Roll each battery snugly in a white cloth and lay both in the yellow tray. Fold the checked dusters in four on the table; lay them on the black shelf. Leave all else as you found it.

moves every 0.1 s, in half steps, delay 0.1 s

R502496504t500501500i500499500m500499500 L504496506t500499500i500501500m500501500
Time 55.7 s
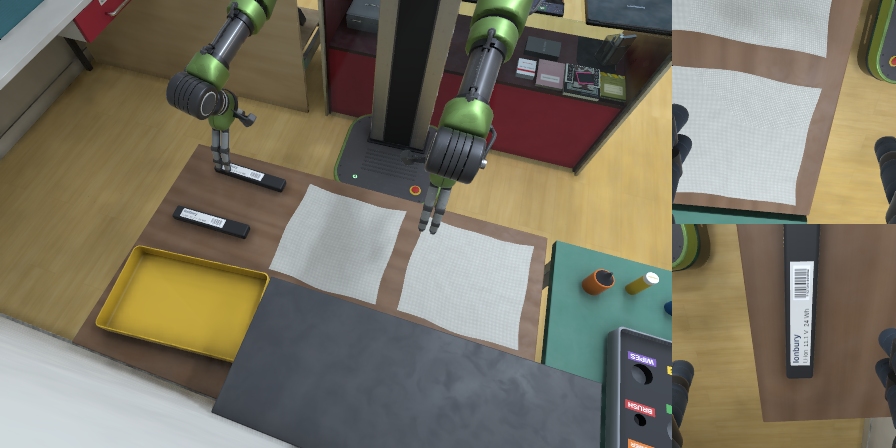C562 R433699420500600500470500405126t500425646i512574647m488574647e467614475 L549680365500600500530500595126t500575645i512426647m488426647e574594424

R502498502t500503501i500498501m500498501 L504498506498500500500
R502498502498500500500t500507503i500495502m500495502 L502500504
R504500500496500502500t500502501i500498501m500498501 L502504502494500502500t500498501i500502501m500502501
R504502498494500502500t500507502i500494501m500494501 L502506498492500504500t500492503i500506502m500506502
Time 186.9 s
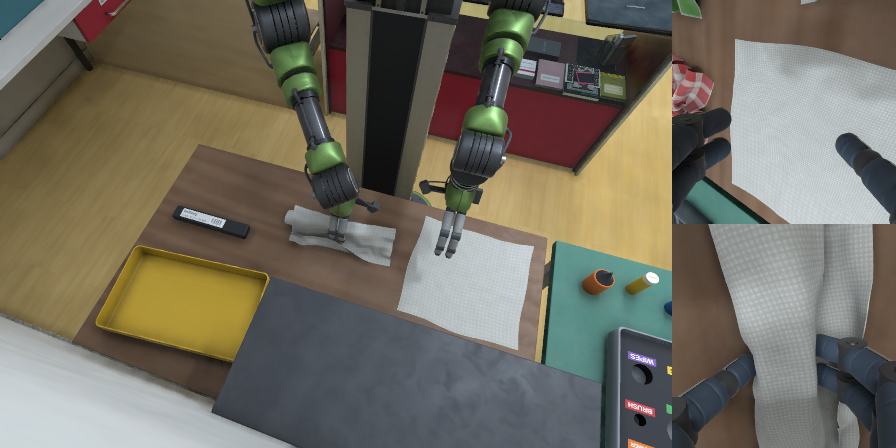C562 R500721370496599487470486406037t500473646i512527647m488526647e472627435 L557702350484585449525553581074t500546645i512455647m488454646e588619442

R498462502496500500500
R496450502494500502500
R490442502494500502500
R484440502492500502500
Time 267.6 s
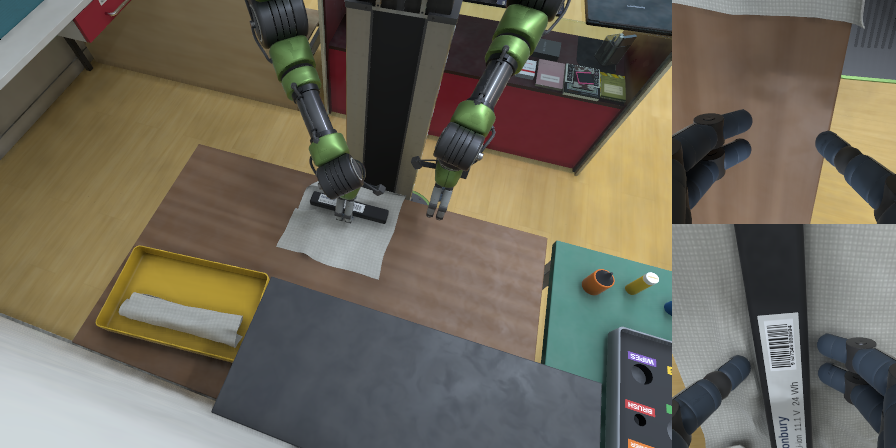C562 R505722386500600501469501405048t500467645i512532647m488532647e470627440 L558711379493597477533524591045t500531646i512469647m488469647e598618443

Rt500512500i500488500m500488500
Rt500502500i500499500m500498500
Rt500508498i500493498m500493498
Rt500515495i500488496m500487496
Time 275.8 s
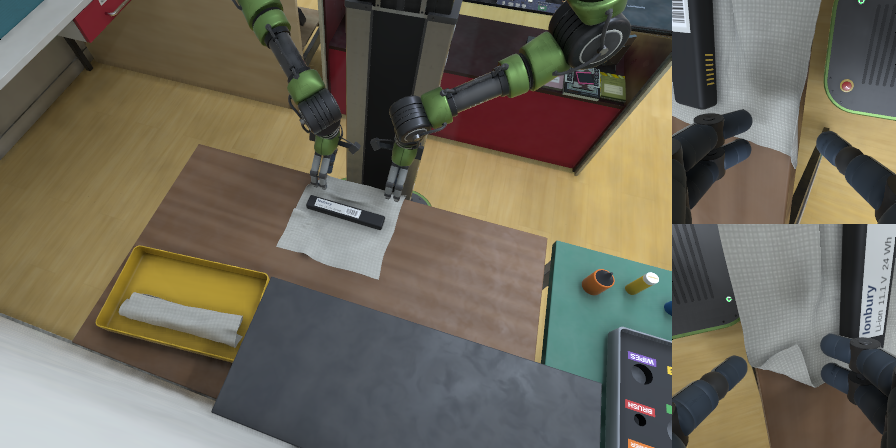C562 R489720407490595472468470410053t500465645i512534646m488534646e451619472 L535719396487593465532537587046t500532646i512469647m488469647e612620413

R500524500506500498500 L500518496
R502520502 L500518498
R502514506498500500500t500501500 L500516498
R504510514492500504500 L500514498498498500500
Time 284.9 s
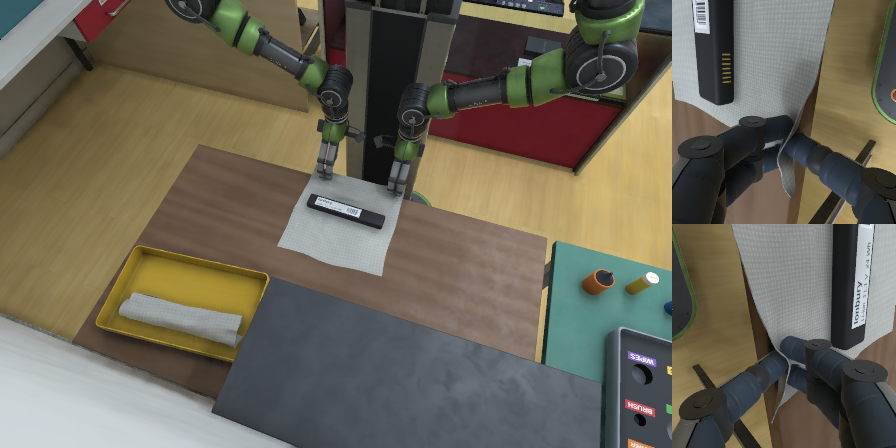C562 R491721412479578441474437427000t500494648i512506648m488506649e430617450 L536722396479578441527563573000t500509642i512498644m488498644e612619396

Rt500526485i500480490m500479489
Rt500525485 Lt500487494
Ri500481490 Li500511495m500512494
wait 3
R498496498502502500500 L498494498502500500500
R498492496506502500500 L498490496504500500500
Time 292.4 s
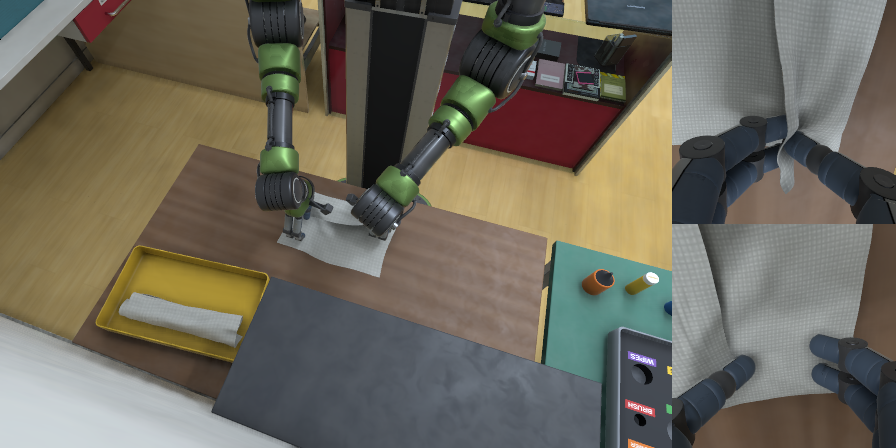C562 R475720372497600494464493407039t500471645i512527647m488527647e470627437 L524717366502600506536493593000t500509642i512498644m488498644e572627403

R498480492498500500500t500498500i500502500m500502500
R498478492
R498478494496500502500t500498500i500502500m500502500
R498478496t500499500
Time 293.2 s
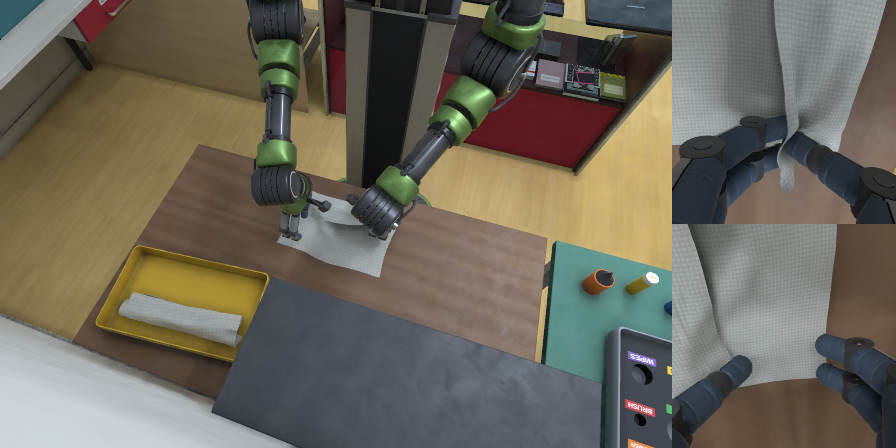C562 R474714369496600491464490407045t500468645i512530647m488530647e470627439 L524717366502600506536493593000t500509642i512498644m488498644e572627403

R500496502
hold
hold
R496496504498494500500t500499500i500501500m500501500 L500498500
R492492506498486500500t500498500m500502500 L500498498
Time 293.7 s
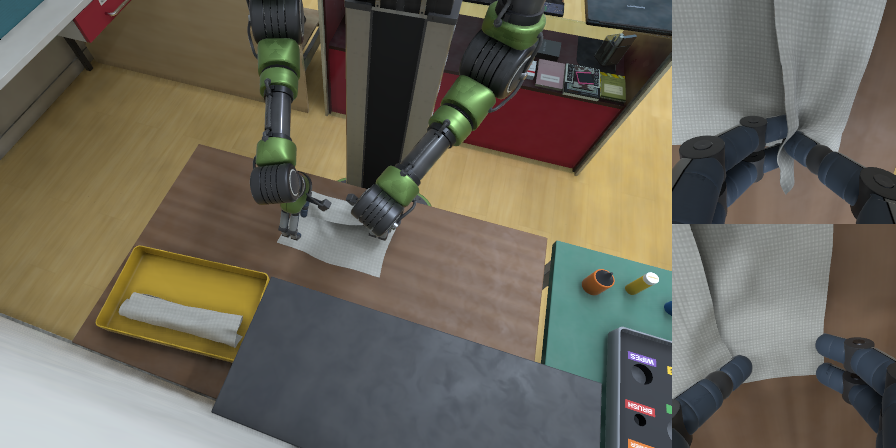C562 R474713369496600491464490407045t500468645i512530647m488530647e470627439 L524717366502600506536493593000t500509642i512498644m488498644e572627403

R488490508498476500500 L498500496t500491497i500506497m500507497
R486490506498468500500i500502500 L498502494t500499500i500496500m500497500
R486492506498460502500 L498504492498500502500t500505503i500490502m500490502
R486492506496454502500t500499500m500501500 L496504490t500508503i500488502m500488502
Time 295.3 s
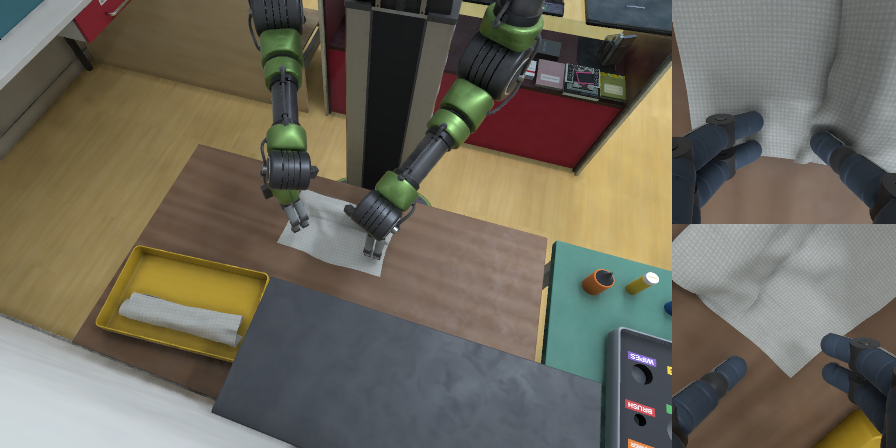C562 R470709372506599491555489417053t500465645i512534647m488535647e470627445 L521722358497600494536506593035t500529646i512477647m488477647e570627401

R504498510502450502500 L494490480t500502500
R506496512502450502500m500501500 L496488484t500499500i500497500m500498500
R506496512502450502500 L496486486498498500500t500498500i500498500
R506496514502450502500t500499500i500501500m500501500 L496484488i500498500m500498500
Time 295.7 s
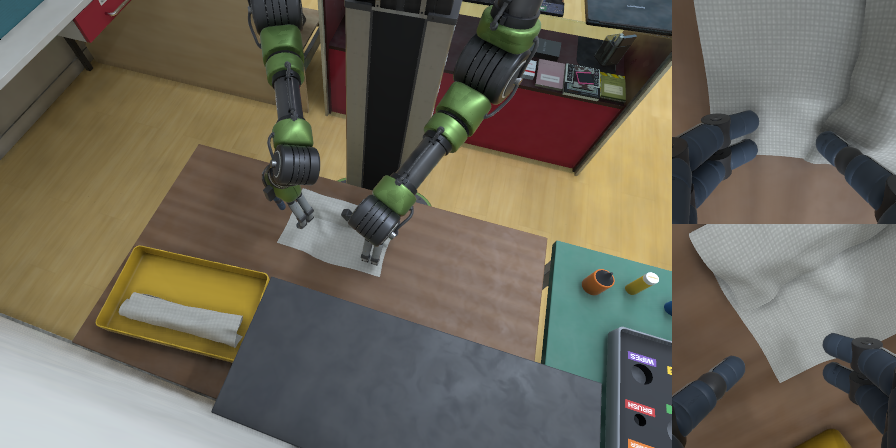C562 R470709374507600494576491436055t500463645i512536647m488535647e469627448 L520721355497600494536506593041t500532646i512474647m488474647e568627399

R504498514500450502500 L496482490
R506498516500450502500i500501500m500501500 L496480492498500502500t500501500i500498500m500497500
R506498516500450502500m500501500 L498478494496500502500
R506498518500450504500t500499500i500501500m500502500 L498478494t500502500i500498500
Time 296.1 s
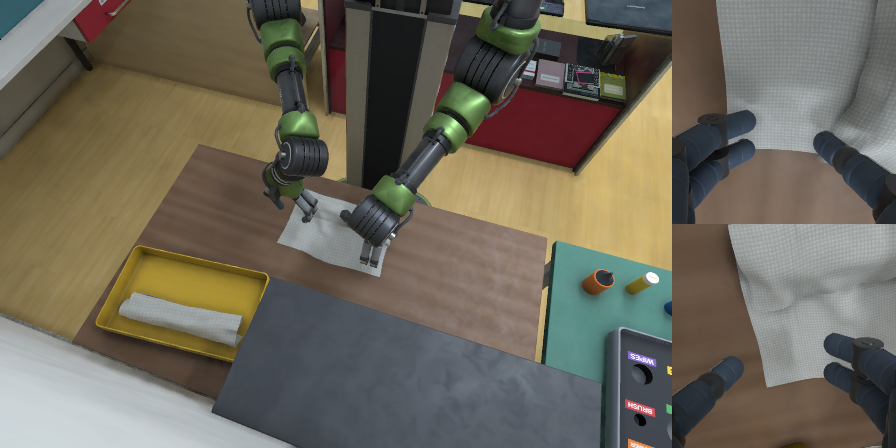C562 R471708376507600497591492460057t500463645i512536646m488536647e468626452 L519718353497600493535507593041t500530646i512472647m488472647e568627399

R508498516500450504500 L500476496496500500500i500498500
R508498518500450504500t500498500i500502500 L500478498
R508498518500450502500t500499500 L500482500498500500500
R510500518500450502500t500499500m500501500 L504486500498500502500
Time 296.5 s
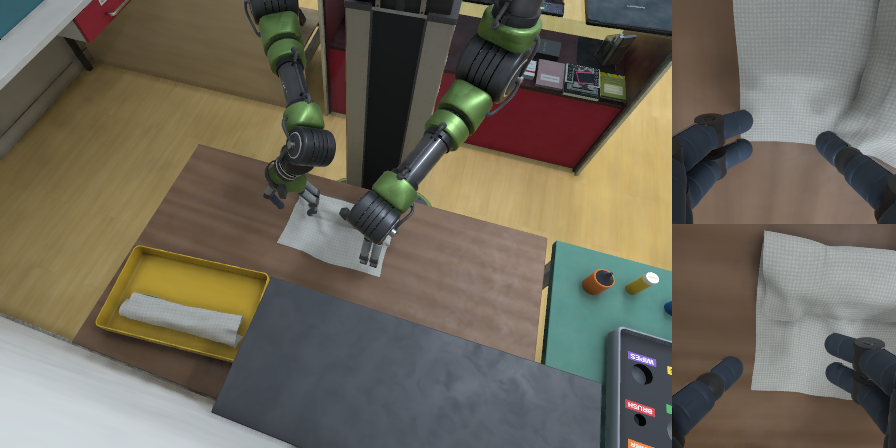C562 R472708378506600499599494487059t500462645i512537646m488537647e466626456 L519714352497600491535509593045t500532646i512470647m488470647e569627400

R520498516500452502500 L530484497496500502500
R530498515498452502500t500498500i500501500m500502500 L560482495494498502500
R540498515498454502500 L582478493492498502500
R544498513498454502500i500502500m500502500 L592478494492498502500
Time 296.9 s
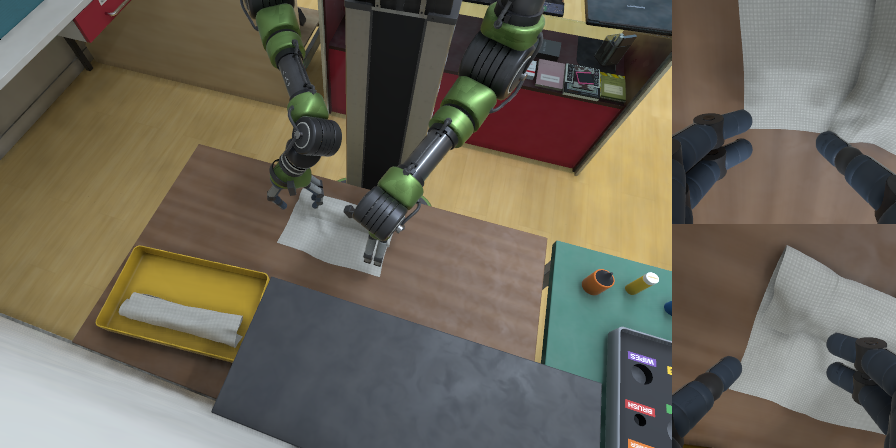C562 R475708381505600501599495515061t500461645i512538646m488538647e463625461 L522712351496599490535511593045t500532646i512469647m488470647e572627403

R544498511500454502500 L590480498492498502500
R544498509500454502500t500499500i500502500 L588480502492498502500
R544500507500456502500m500501500 L584482506492498502500
R546500507498456500500t500498500m500502500 L580482509492498502500
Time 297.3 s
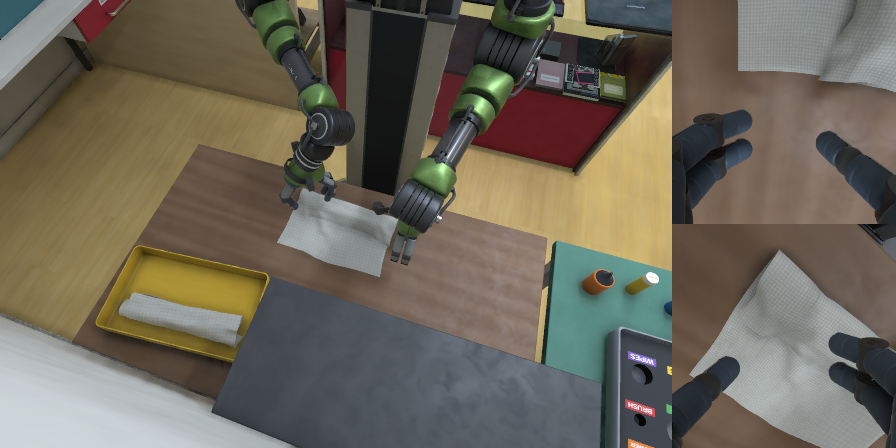C562 R482708383503600502591497540064t500459645i512540646m488540647e459624461 L537708350494599485533516593045t500532646i512469647m488470647e579627412

R546500505498456500500i500501500 L576482513492496500500
R548500505498454500500i500502500 L572482517492496500500
R548500503498454502500 L570482521492496500500
R548502503498454502500t500499500m500501500 L570482525492498502500
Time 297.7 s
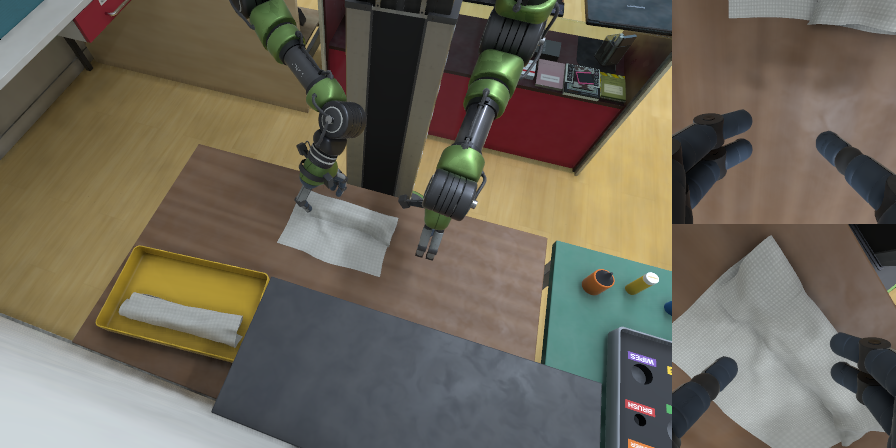C562 R490708383502600501578498562066t500458645i512541646m488541647e456624460 L550706352493598481531520593045t500532646i512469647m488470647e582626422

R548502503498456502500 L567484529492498502500
R546502501498458500500t500499500i500501500m500501500 L563486531492498502500
R542502501498464500500m500501500 L553488531
R534500499498468500500 L544490527494498500500
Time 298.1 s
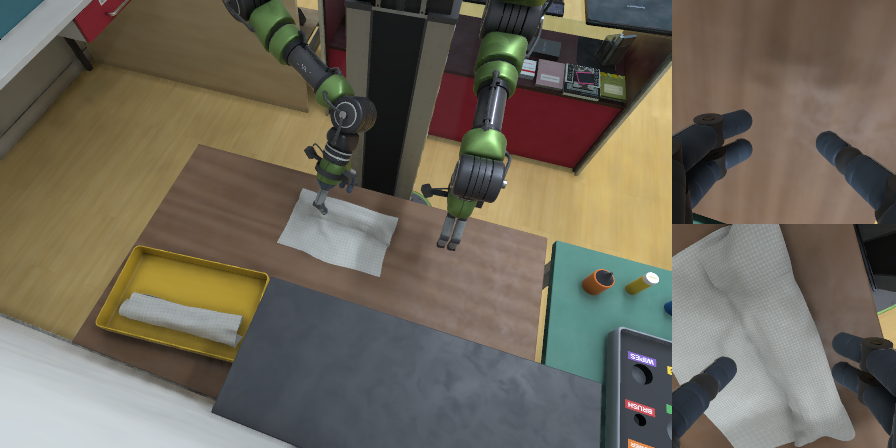C562 R497708383500600501560499580068t500457645i512542646m488542647e454624458 L561703355491597477530525592045t500532646i512469647m488470647e583623433

R528500499500476500500 L532492523
R522500500500482500500 L524494518496498500500
R514500500500488500500
hold
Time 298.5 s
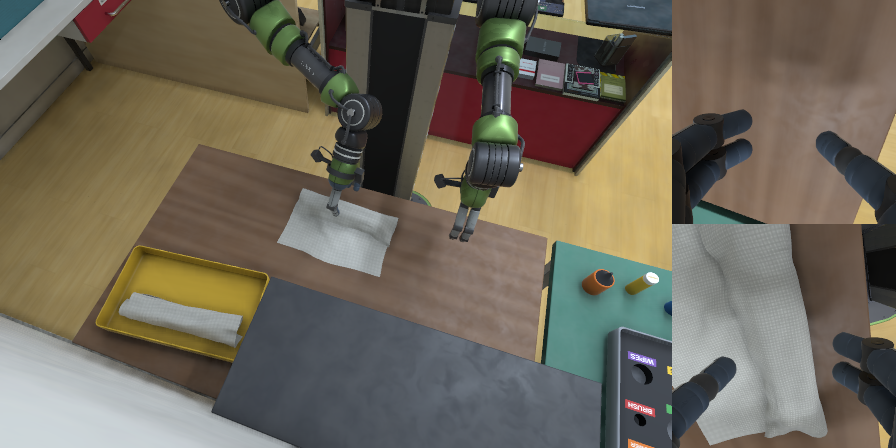C562 R502709383500600500547500588069t500457645i512542646m488542647e454624457 L567702359491596474529527592045t500532646i512469647m488470647e582621439

hold
hold
hold
R500504500
R500508500500498498500t500501500i500499500m500499500
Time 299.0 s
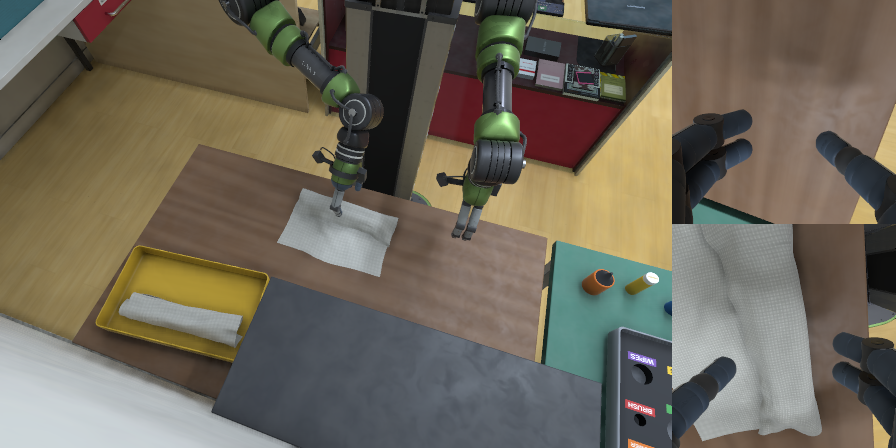C562 R503709383500600500544500590069t500457645i512542646m488542647e454624456 L568701360491596474529528592045t500532646i512469647m488470647e581621440

R500514500500494498500t500505500i500497500m500497500
R500518502500492500500t500504500
R500524502500490500500t500505500i500496500m500496500
R500526500500490500500t500509499i500492499m500492499
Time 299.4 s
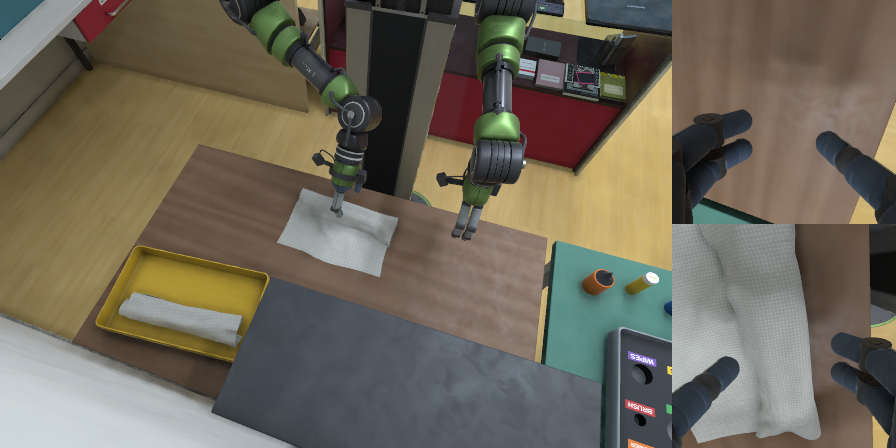C562 R503711383500600500542500591064t500460645i512540646m488540647e454624456 L568701360491596474529528592045t500532646i512469647m488470647e581621440

R500528500t500502500i500499500m500499500
R500530500t500505500i500496500m500496500
R500530500t500497501i500501501m500501501
R500530500
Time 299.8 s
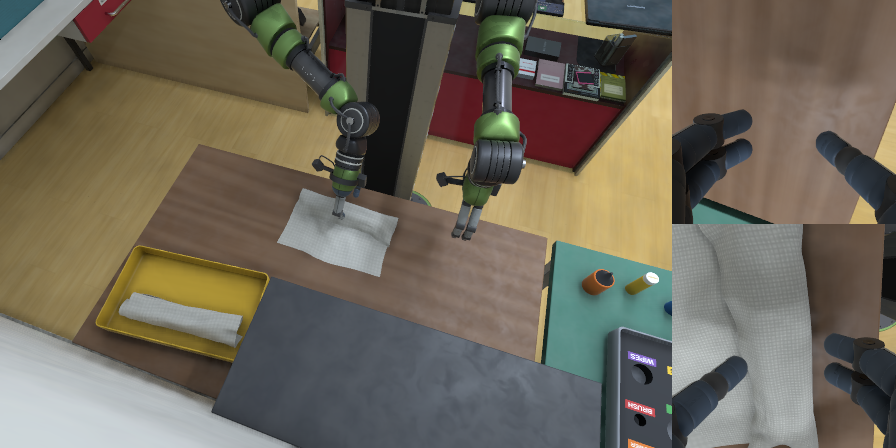C562 R503715383500600500538499592055t500465645i512536646m488536646e455625456 L568701360491596474529528592045t500532646i512469647m488470647e581621440

R500528500
R500524500
R500520502
R500514502
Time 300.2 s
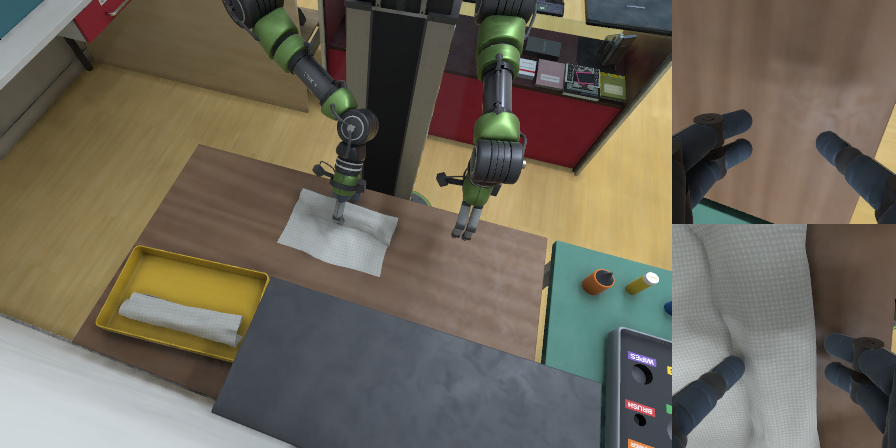C562 R503720383500600500538499592057t500463646i512537647m488537647e456625454 L568701360491596474529528592045t500532646i512469647m488470647e581621440

R500508502
hold
hold
hold
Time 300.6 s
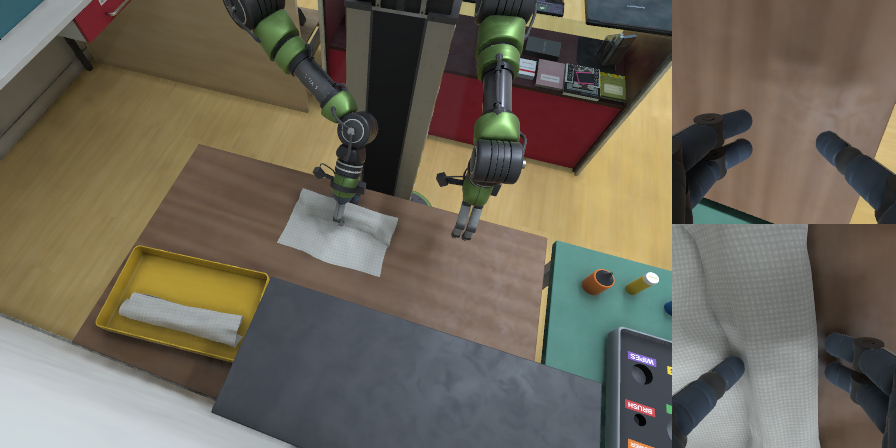C562 R503722383500600500538499592057t500463646i512537647m488537647e457625454 L568701360491596474529528592045t500532646i512469647m488470647e581621440

Rt500504500i500496500m500496500
Rt500512500i500488500m500488500
Rt500512500i500488500m500488500
Rt500513500i500487500m500487500
Rt500504499i500497499m500497499
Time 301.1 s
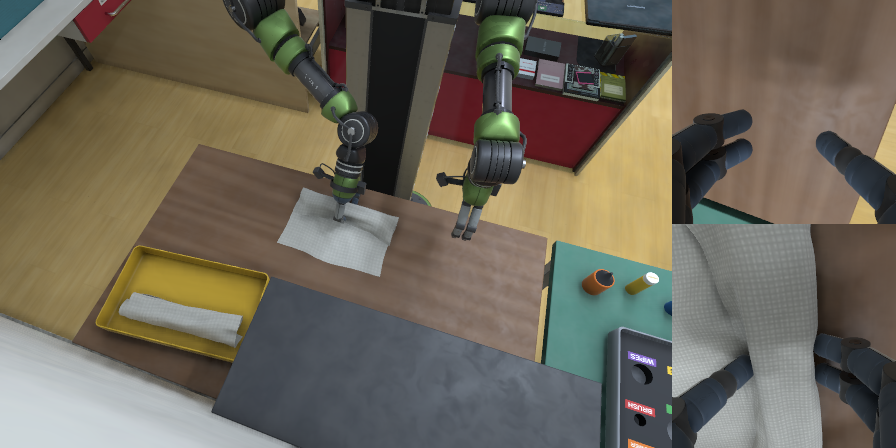C562 R503722383500600500538499592038t500473646i512527647m488527647e457625454 L568701360491596474529528592045t500532646i512469647m488470647e581621440

Rt500511497i500492498m500491498
Rt500518494i500486496m500486496
Rt500501500i500499500m500498500
Rt500507498i500494498m500493498
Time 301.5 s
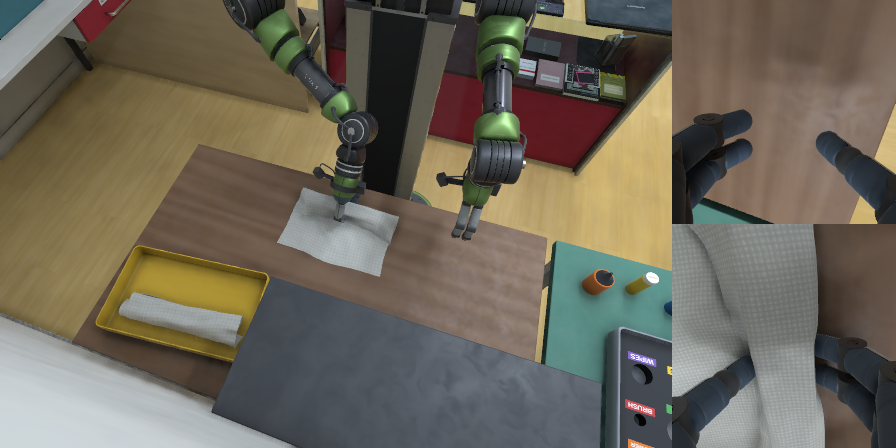C562 R503722383500600500538500592036t500474646i512526647m488527647e457625454 L568701360491596474529528592045t500532646i512469647m488470647e581621440

Rt500513496i500489497m500489497
Rt500518494i500485496m500485496
Ri500486496
hold
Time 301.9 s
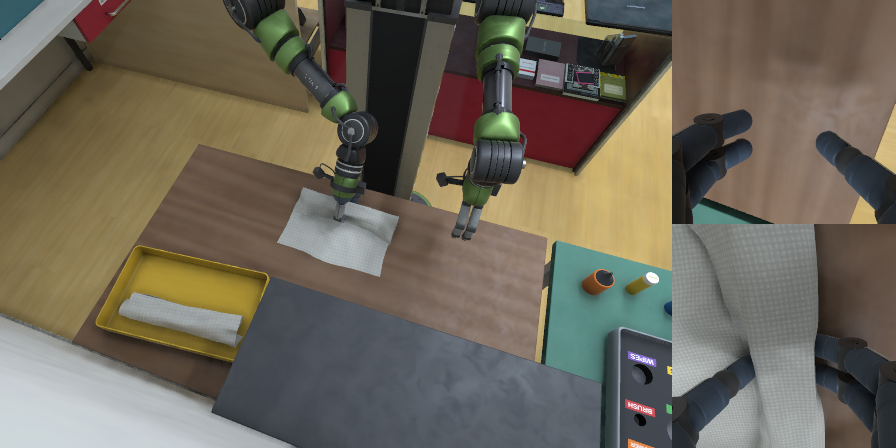C562 R503722383500600500538500592036t500474645i512526647m488527647e457625454 L568701360491596474529528592045t500532646i512469647m488470647e581621440

hold
R500492500
R500482498
R500466494502498500500
R498452492502498498500
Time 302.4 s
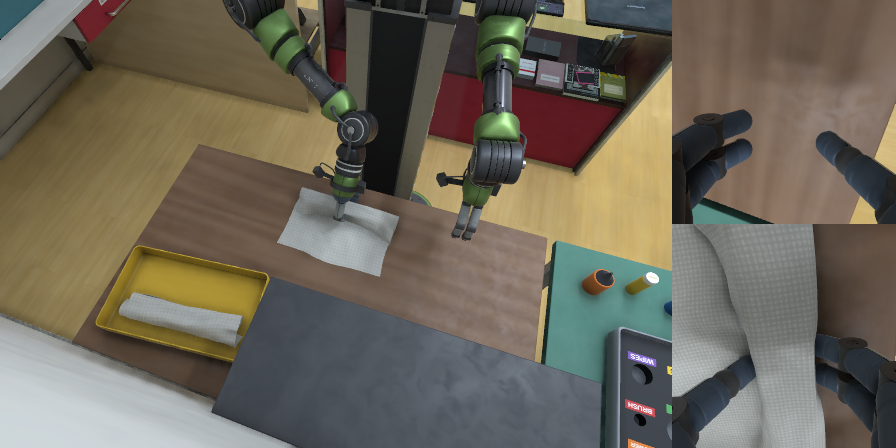C562 R503720383500600500538499592036t500474645i512527647m488527647e457625454 L568701360491596474529528592045t500532646i512469647m488470647e581621440

R498438492504498498500
R498428492506500498500
R498422492508500498500
R500418492510500496500
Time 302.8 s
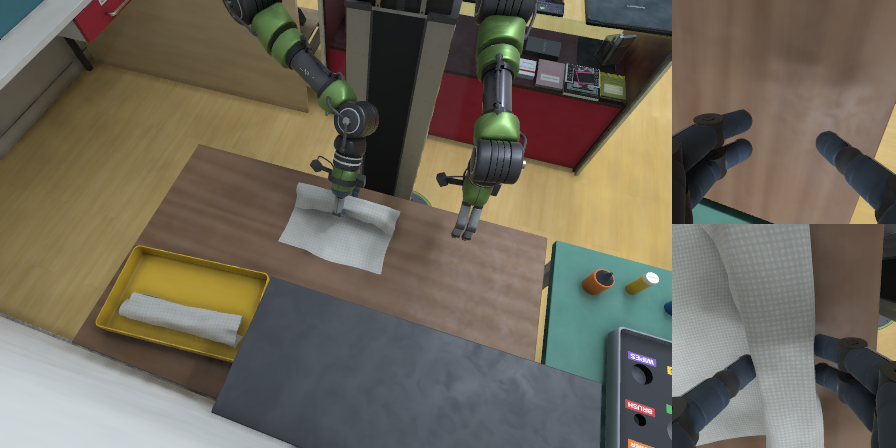C562 R503710381502600503538497593036t500474645i512527647m488527647e455625457 L568701360491596474529528592045t500532646i512469647m488470647e581621440

R500414494514504494500
R500408496516510494500
R500406496518516492500
R500410496520520492500
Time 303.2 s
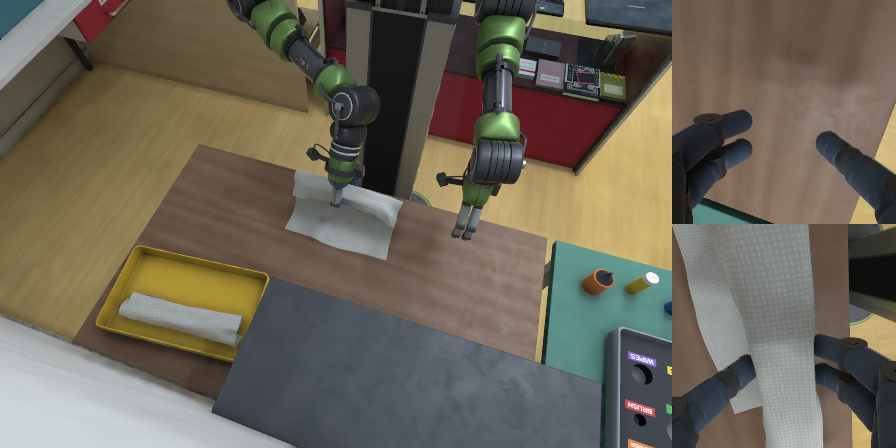C562 R503696381505599510540489591036t500474645i512527647m488527647e456624459 L568701360491596474529528592045t500532646i512469647m488470647e581621440

R500426498520524490500
R498444498518526492500
R498464500514528492500
R500478500512530492500
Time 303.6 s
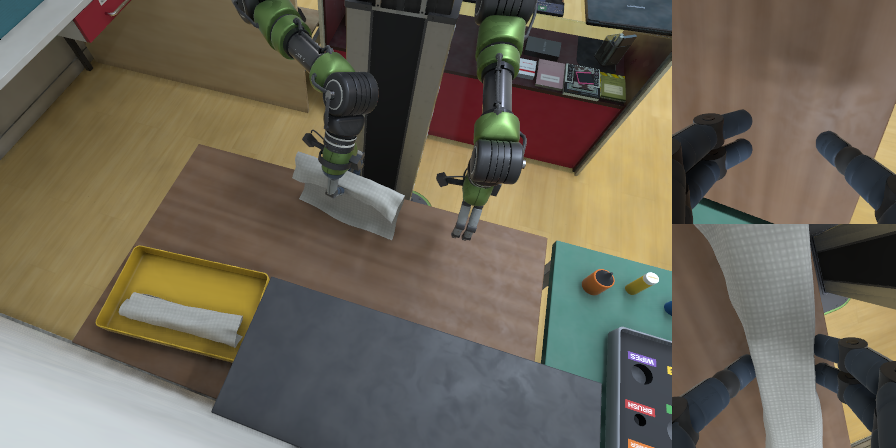C562 R503685380512597519551477583036t500474645i512527647m488527647e459625458 L568701360491596474529528592045t500532646i512469647m488470647e581621440

R500486502510532492500
R500490504510534494500
R500492506510536494500
R500492506510538492500
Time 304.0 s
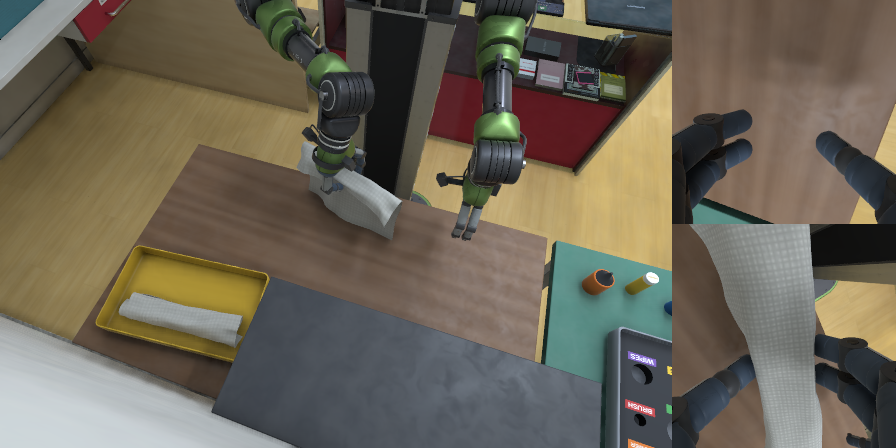C562 R503683381521595522564470571036t500474645i512527647m488527647e461625456 L568701360491596474529528592045t500532646i512469647m488470647e581621440

R500494506508540492500
R500494508506542492500
R502494510506544492500
R502494510506546492500
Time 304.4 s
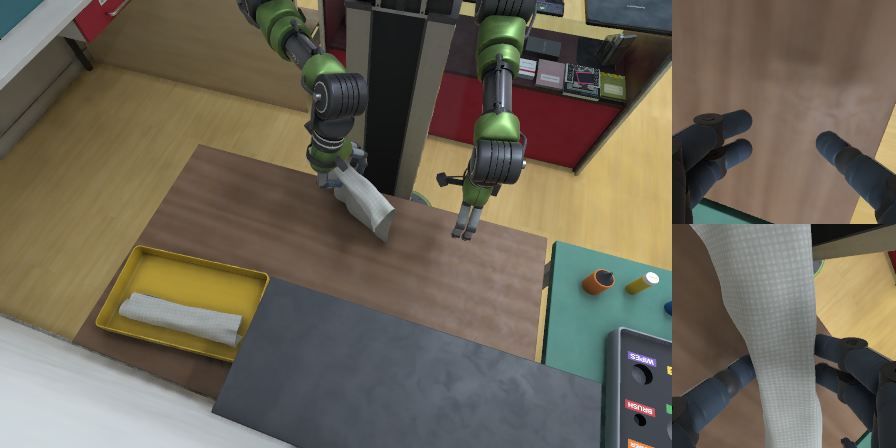C562 R503682381530593520577464553036t500474645i512527647m488527647e462625457 L568701360491596474529528592045t500532646i512469647m488470647e581621440

R502494510506546492500
R502494512504548492500
R502496512502548492500
R502496514502548492500
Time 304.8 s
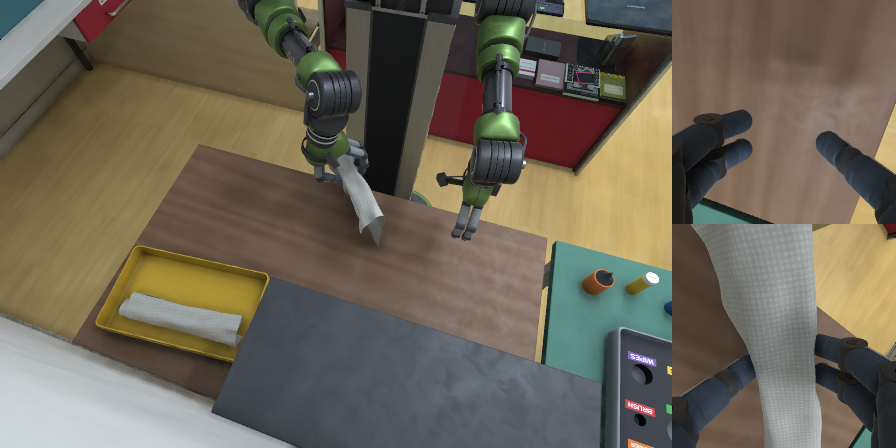C562 R504681383539591513586459530036t500474645i512527647m488527647e462625459 L568701360491596474529528592045t500532646i512469647m488470647e581621440

R502496514502548492500
R502496514502548494500
R502498516502548494500
R502498514500546496500
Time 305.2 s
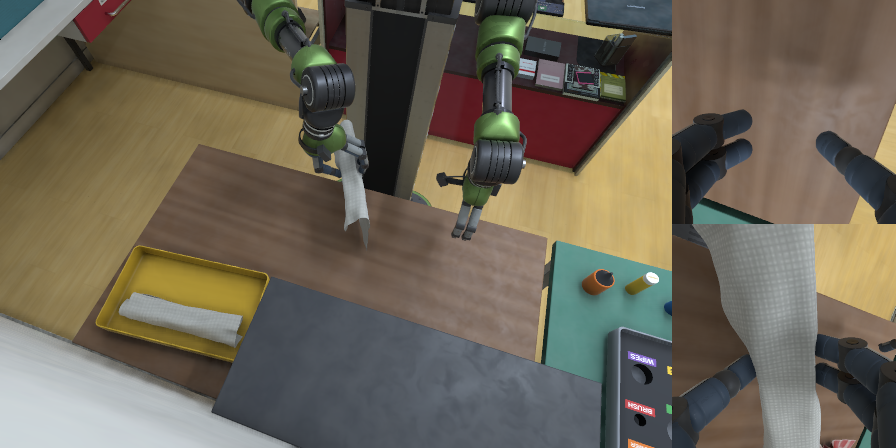C562 R505680385545589503589455506036t500474645i512526647m488527647e460624462 L568701360491596474529528592045t500532646i512469647m488470647e581621440

R502498512500534496500
hold
hold
hold
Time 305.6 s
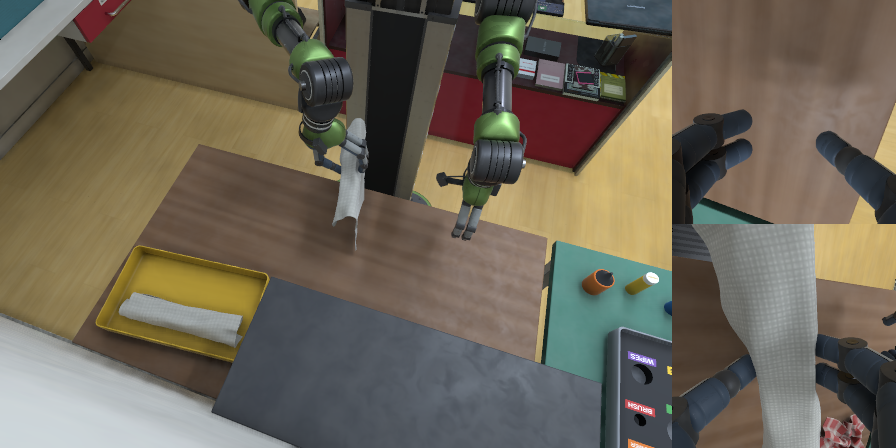C562 R505680386546589494588453490036t500474645i512526647m488527647e458623465 L568701360491596474529528592045t500532646i512469647m488470647e581621440

hold
hold
hold
hold
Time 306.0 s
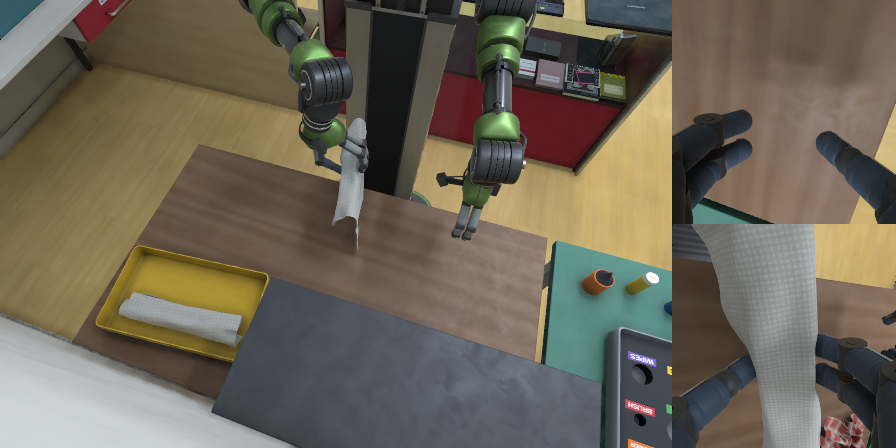C562 R505680386546588494588453489036t500474645i512526647m488527647e458623466 L568701360491596474529528592045t500532646i512469647m488470647e581621440

R500498506500514500500
R502498510500530500500
R504498514500540500500
R504498516500544498500
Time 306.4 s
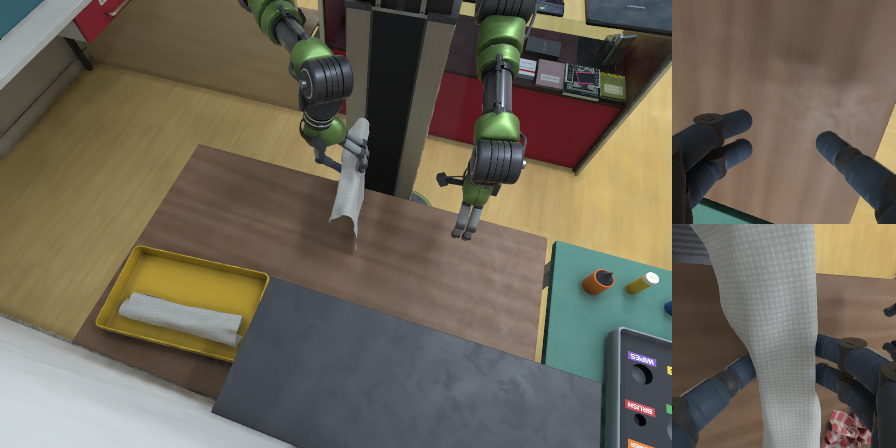C562 R505680387546588490586453481036t500474645i512526647m488527647e458623466 L568701360491596474529528592045t500532646i512469647m488470647e581621440

R504498516500544498500
R504500516500544500500
R504500516500544500500
R506500516500544500500
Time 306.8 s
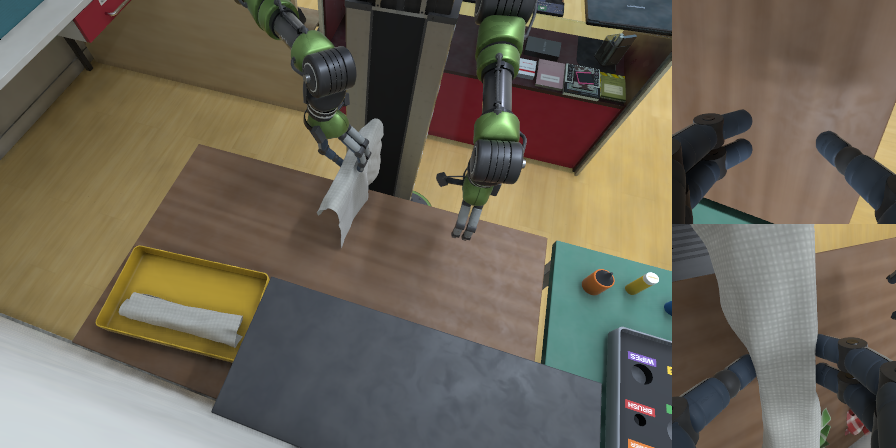C562 R506680389542588479579453460036t500474645i512526647m488527647e454621469 L568701360491596474529528592045t500532646i512469647m488470647e581621440

R506498518500544500500
R506498520500544500500
R506498520500544500500
R506498520500546500500
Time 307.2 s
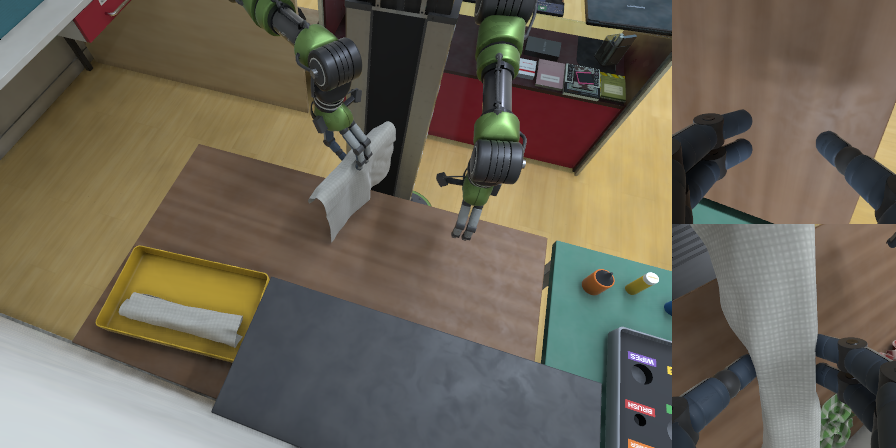C562 R507680391535588469567453442036t500474645i512526647m488527647e450620469 L568701360491596474529528592045t500532646i512469647m488470647e581621440

R506500520502546500500
R506500522502546498500
R508500524502544498500
R508500524500544500500
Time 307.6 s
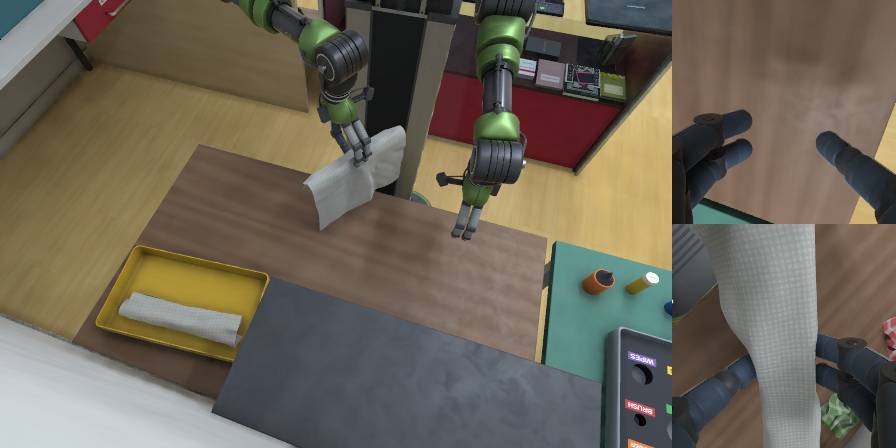C562 R508680395526588461549453427036t500474645i512526647m488527647e446619468 L568701360491596474529528592045t500532646i512469647m488470647e581621440

R510500526500544500500
R510500526502544500500
R510500528502544500500
R511500530502544500500
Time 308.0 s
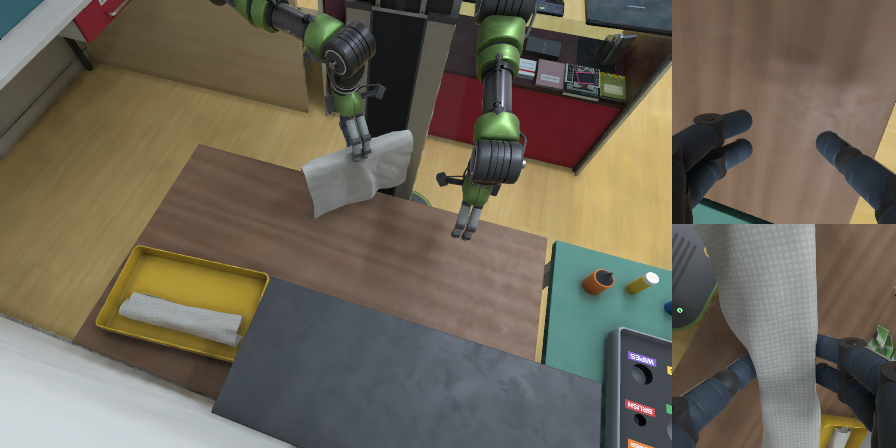C562 R509681398516589456530454417036t500474645i512526647m488527647e442619466 L568701360491596474529528592045t500532646i512469647m488470647e581621440

R511500532502542500500
R513500534502542500500
R513502536504542500500
R515504542506544500500
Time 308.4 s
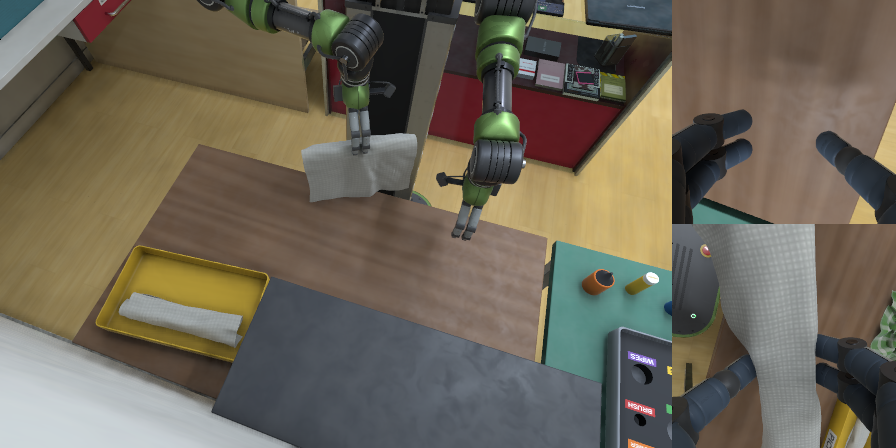C562 R511681403504589454509454412036t500474645i512526647m488527647e439619462 L568701360491596474529528592045t500532646i512469647m488470647e581621440

R517506550512544498500
R521510558518544498500
R521514562522540496500
R521520564524536496500
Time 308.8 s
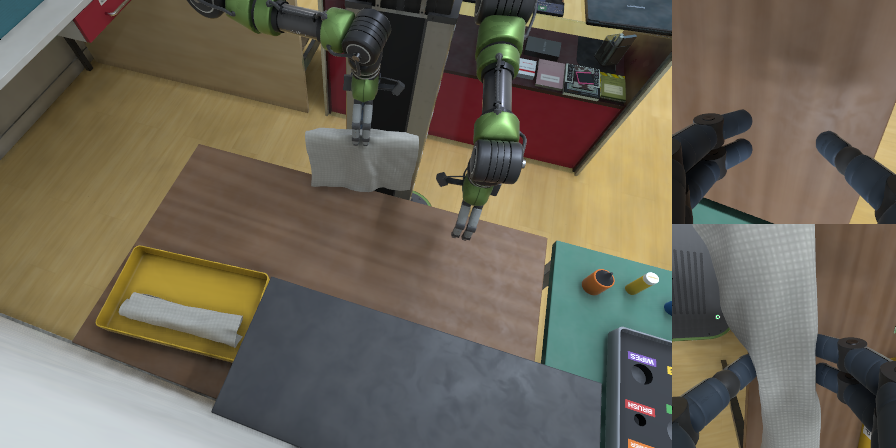C562 R513682412494592461486460409036t500474645i512526647m488527647e437620457 L568701360491596474529528592045t500532646i512469647m488470647e581621440

R519528564526530494500
R519538560526524494500
R515544544524516492500
R508548526522508492500
